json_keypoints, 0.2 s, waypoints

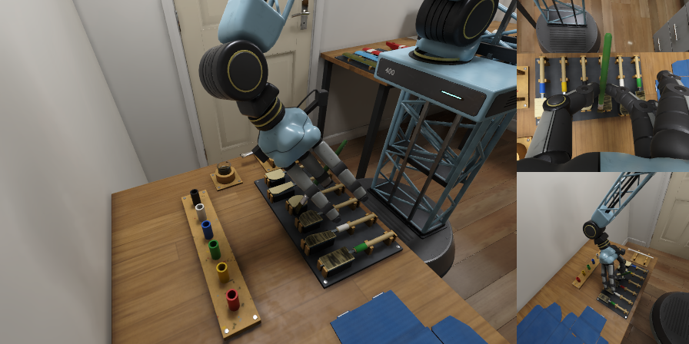R 592 199 137, -56 14 -82, 11 99 10, 3, tips 0 -16 174, 30 99 175, 0 11 177, -30 99 175. Camera 861 540 495, -28 -72 -64, -92 40 -4
{"arm": {"points": [658.4, 181.8, 235.3, 590.4, 187.5, 135.9, 592.9, 210.7, 138.2], "thumb": [0.0, -15.5, 174.4], "index": [30.3, 99.4, 174.9], "middle": [0.0, 11.2, 177.0], "ring": [-30.3, 99.4, 174.9]}}

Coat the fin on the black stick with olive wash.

{"arm": {"points": [677.5, 138.3, 245.7, 609.7, 145.7, 146.5, 611.8, 165.5, 148.5], "thumb": [0.0, 6.1, 163.6], "index": [30.3, 99.2, 175.0], "middle": [0.0, -19.0, 160.9], "ring": [-30.3, 99.2, 175.0]}}
